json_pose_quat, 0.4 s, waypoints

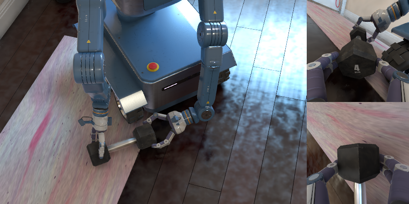R 337 -405 66, 42 -36 -83, -88 8 -48, 84, tips 0 -49 146, 12 52 147, -12 52 147. L 370 -191 61, -18 -95 -26, -93 9 35, 84, tips 0 48 145, 12 -53 147, -12 -52 146. Camera 1329 -561 1575, -57 24 -79, 45 89 -6
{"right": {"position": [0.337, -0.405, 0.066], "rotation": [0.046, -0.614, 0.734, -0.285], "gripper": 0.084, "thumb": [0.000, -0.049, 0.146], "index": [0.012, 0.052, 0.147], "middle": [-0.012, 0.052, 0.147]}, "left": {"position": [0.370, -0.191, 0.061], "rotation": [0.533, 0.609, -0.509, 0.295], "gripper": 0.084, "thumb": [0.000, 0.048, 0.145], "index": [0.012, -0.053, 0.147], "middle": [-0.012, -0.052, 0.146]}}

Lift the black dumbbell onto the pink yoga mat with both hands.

{"right": {"position": [0.336, -0.403, 0.074], "rotation": [0.047, -0.615, 0.733, -0.287], "gripper": 0.069, "thumb": [0.000, -0.019, 0.141], "index": [0.012, 0.023, 0.144], "middle": [-0.012, 0.023, 0.144]}, "left": {"position": [0.370, -0.191, 0.067], "rotation": [0.535, 0.609, -0.508, 0.293], "gripper": 0.069, "thumb": [0.000, 0.015, 0.140], "index": [0.012, -0.025, 0.145], "middle": [-0.012, -0.024, 0.145]}}
